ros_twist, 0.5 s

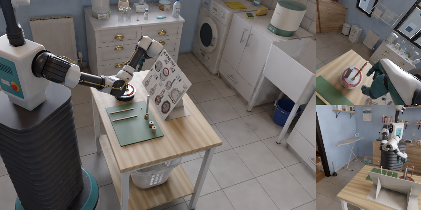R 554 -288 269, -9 11 -99, 52 85 5, 17, tips 15 24 124, 15 69 126, 7 44 74, -10 40 66, -22 39 59. Base. Camera -731 -965 1233, 70 28 -65, 44 -89 9

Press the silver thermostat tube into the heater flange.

twist: {linear: {x: -0.135, y: -0.161, z: -0.039}, angular: {x: -0.21, y: -0.37, z: 0.51}}
gripper: {position: 0.014}
thumb: {thumb_x: -0.002, thumb_y: 0.012, thumb_z: 0.003}
index: {index_x: -0.001, index_y: 0.001, index_z: 0.002}
middle: {middle_x: 0.000, middle_y: 0.000, middle_z: 0.001}
ring: {ring_x: 0.000, ring_y: 0.000, ring_z: 0.001}
little: {little_x: 0.000, little_y: 0.000, little_z: 0.002}
cmd_vel: {linear: {x: 0.000, y: 0.000}, angular: {z: 0.000}}
